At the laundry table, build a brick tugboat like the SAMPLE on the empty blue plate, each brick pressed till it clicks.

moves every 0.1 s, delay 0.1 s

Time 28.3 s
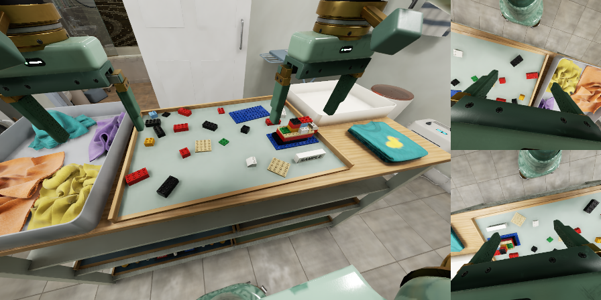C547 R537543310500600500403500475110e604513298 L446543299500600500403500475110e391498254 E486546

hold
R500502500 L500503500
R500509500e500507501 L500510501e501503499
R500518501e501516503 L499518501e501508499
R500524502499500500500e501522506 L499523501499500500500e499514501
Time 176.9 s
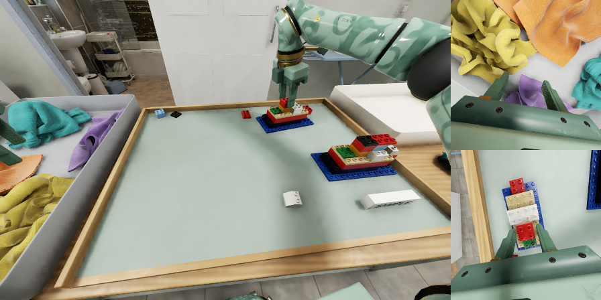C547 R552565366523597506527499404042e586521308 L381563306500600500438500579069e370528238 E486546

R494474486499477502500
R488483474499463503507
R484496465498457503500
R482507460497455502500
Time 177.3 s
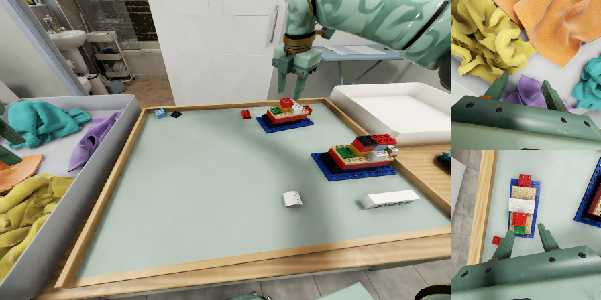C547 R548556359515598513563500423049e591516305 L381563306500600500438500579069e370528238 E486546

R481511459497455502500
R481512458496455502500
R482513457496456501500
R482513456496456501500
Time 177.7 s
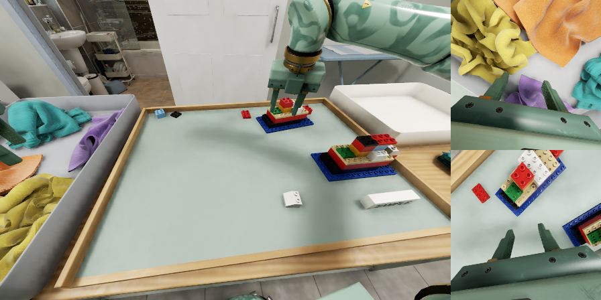C547 R540561341504599515598500481049e601519300 L381563306500600500438500579069e370528238 E486546

R482513456495455500500
R482513456495455499500
R482513456496455499500
R483512456496455499500
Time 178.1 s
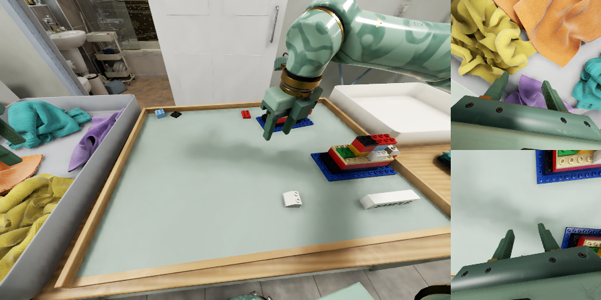C547 R532567322496600509588499547049e604521299 L381563306500600500438500579069e370528238 E486546

R483512456497455498500
R483513456497455497500
R483513456497456497500
R484512458498457497500
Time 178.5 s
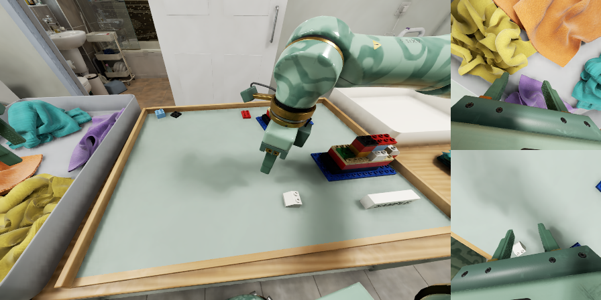C547 R525572303497600502539499592049e600522302 L381563306500600500438500579069e370528238 E486546

R488511466499465498500
R491509476499475498500
R495505487499486499500
hold
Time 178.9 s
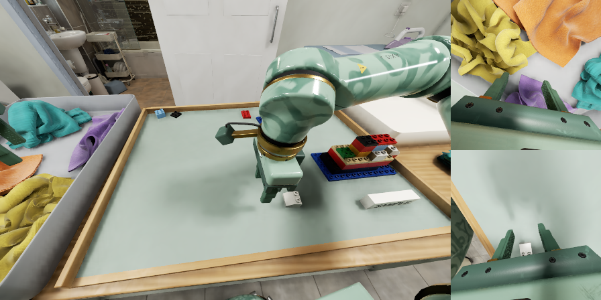C547 R520577290501600500493500600049e591521307 L381563306500600500438500579069e370528238 E486546

hold
hold
B500498495
B499494481
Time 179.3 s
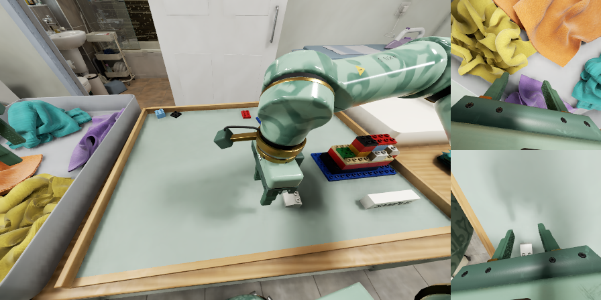C547 R520577290500600500491500600049e590521307 L381563306500600500438500579069e370528238 E486546

B498489465
B497486456
B497487461
B498492476
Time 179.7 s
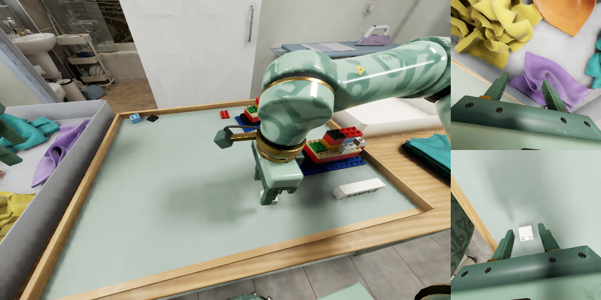C547 R520577290500600500491500600049e587521308 L381563306500600500438500579069e368528235 E486546

hold
hold
hold
hold
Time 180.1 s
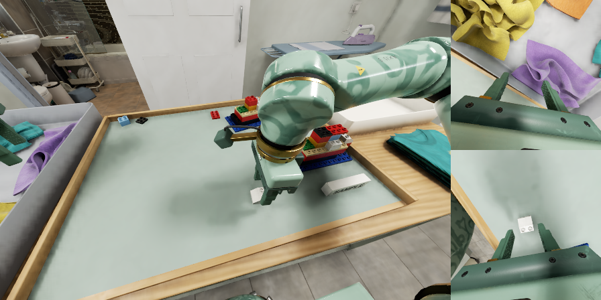C547 R520577290500600500491500600049e590521307 L381564306500600500438500579069e371528238 E486546

hold
hold
hold
R501509499500500500496
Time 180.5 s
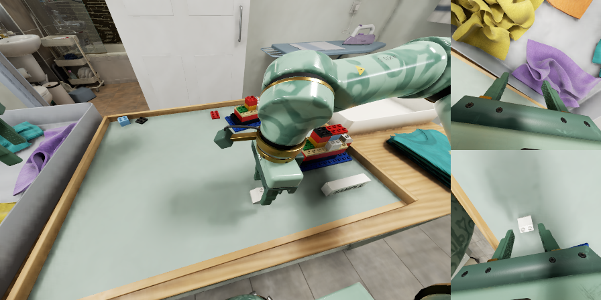C547 R520577290500600500491500600049e590521307 L381563306500600500438500579069e370528238 E486546

R502518499500499500500
R501517500
R500511500
R500505499
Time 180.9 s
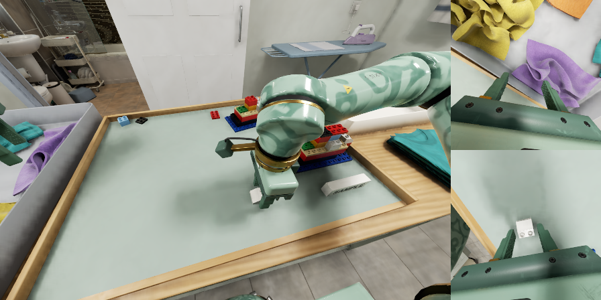C547 R520583290500600500491500600045e590524308 L381563306500600500438500579069e370528238 E486546

R501502499500500500460
R501500499500500500460
R500500500500500500490
R500500500500500500490
R500498501500502500490
